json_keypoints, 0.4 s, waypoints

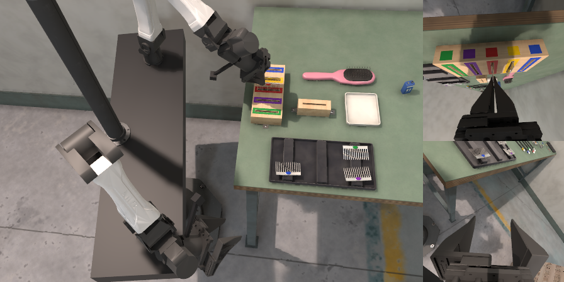R 290 -333 60, 77 20 -61, 51 -76 40, 75. L 417 128 76, 72 -6 -69, 10 99 2, 1. Camera 319 -657 1085, -6 50 -86, 100 -3 -9
{"right": {"points": [198.1, -356.2, 133.6, 266.0, -296.7, 41.4, 314.6, -368.9, 79.5]}, "left": {"points": [331.3, 135.4, 159.0, 418.5, 138.6, 76.0, 416.4, 117.6, 75.6]}}

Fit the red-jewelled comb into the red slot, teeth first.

{"left": {"points": [337.2, 135.7, 140.1, 421.0, 138.7, 53.7, 419.0, 118.8, 53.3]}}
